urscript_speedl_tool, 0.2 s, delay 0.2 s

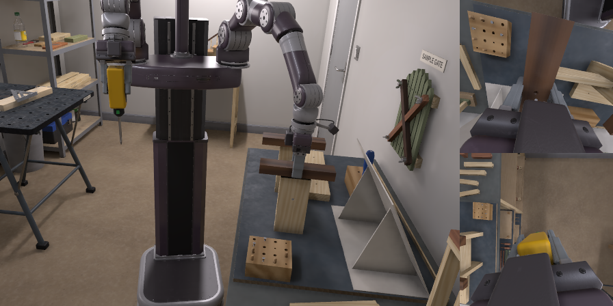R -281 282 1007, 6 92 -38, -99 1 -14, 46. L 227 502 1038, -1 100 0, 11 0 99, 50. Base. Camera 1572, 2 41 91, 100 -6 0

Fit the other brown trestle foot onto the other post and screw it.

speedl(in_tool([0.000, 0.000, 0.000, 0.00, 0.00, 0.00]), a=5) # right
rq_move(157) # right
speedl(in_tool([0.002, 0.001, 0.026, 0.00, 0.00, 0.00]), a=5) # left
rq_move(148) # left
set_base([0.000, 0.000, 0.00])
